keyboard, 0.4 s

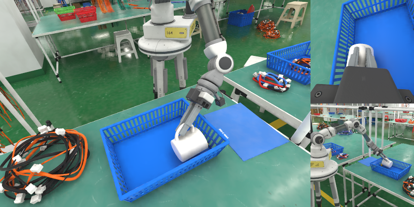R 50 402 343, -57 62 -55, -34 43 84, 14. Camera 510, -5 64 77, 100 8 0

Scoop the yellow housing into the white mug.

> d9 r2 w4 l1 x14
